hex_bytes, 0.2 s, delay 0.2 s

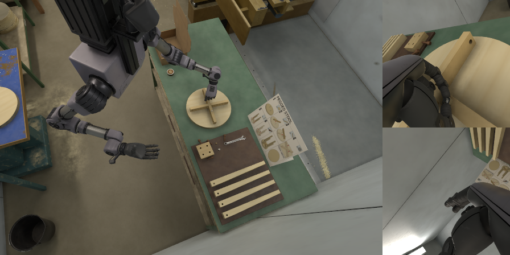R -160 1035 323, 56 -83 -7, 81 56 -18, 96, tips 15 -12 123, 26 105 124, 5 106 125, -16 106 122, -40 102 103. L 206 1484 895, 2 100 0, 24 -1 97, 1, tips 15 -35 108, 22 -57 109, 5 -45 63, -12 -43 56, -28 -40 51. Base. Camera 2409, 5 92 40, 100 -5 0

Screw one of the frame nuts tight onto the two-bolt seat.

8008008008008008000008008008008008008008008008008008008008008008007FE7F97FC80880BB92FFF800800800800800800800800800800800800800800800800800800
